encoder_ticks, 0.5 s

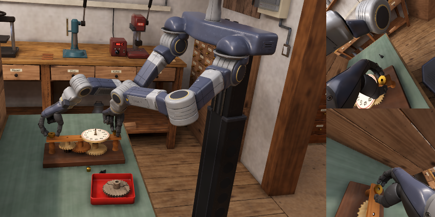R joints -8 48 -19 58 -16 -82 53, 655 -107 123, 0 -1 -100, 87 -50 0, 29, tips 15 25 125, 24 70 126, 6 69 125, -10 42 57, -22 42 51. L joints 23 76 -102 90 95 -46 -33, 405 -51 123, 0 1 -100, 7 100 1, 29, tips 16 -26 124, 24 -69 126, 7 -70 125, -10 -43 56, -22 -42 51. Torso joints 693. Base. Camera 870 1187 777, -44 -81 -38, -89 45 9
1954,2594,1836,2713,1869,1113,2647,29,15,25,125,24,70,126,6,69,125,-10,42,57,-22,42,51,2313,2913,892,3078,3125,1522,1672,29,16,-26,124,24,-69,126,7,-70,125,-10,-43,56,-22,-42,51,693,0,0,2048

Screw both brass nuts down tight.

2079,2550,1829,2789,2178,1250,2089,33,15,23,125,24,71,126,7,71,125,-10,41,64,-22,39,58,2338,2779,931,3244,2534,1386,2454,32,15,-23,124,24,-71,125,7,-72,125,-10,-41,64,-21,-40,57,693,0,0,2048
